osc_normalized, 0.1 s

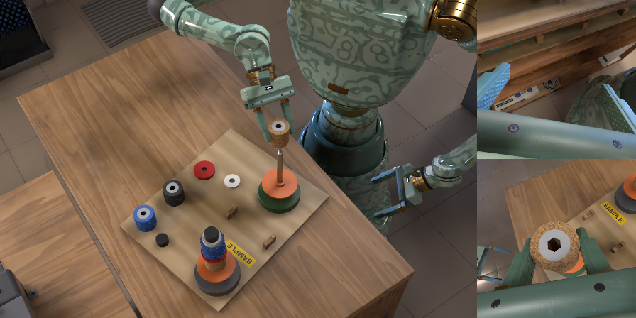R 479 -22 1109, 46 56 -69, 77 -63 0, 49. L 292 203 737, 35 -70 -63, -91 -42 -4, 110. Base. Camera 1275 352 2196, -51 -31 -80, -48 88 -4

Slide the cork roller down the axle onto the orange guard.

[0.035, 0.033, -0.013, 0.000, 0.000, 0.000, 0.29, 0.000, 0.000, 0.000, 0.000, 0.000, 0.000, -1.00, 0.000, 0.000, 0.000]
